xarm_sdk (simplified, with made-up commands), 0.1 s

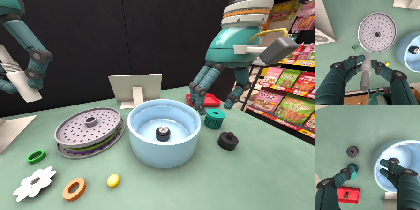R 380 -189 127, 1 0 -100, -1 100 0, 57, tips 0 -37 146, 12 37 147, -12 37 147. L 415 179 194, 1 0 -100, 1 -100 0, 11, tips 0 14 144, 12 -13 146, -12 -14 146. Base. Head -11 30. Camera 195 -17 250, 85 -16 -50, -19 -98 0
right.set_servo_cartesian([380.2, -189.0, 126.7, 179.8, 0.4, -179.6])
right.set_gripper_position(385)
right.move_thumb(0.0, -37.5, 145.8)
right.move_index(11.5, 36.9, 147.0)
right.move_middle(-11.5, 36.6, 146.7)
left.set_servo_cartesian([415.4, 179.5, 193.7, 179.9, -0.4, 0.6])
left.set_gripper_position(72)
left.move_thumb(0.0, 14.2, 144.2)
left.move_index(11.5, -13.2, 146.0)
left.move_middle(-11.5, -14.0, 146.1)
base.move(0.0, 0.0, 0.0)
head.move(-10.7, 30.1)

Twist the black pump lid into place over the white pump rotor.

right.set_servo_cartesian([364.9, -233.4, 106.0, 180.0, 0.1, -179.5])
right.set_gripper_position(390)
right.move_thumb(0.0, -37.8, 145.8)
right.move_index(11.5, 37.4, 147.0)
right.move_middle(-11.5, 37.0, 146.7)
left.set_servo_cartesian([415.4, 179.6, 193.6, 179.9, -0.3, 0.6])
left.set_gripper_position(1)
left.move_thumb(0.0, -9.0, 131.9)
left.move_index(11.5, 4.9, 137.9)
left.move_middle(-11.5, 5.6, 136.8)
base.move(0.0, -0.1, 0.0)
head.move(-10.5, 30.0)
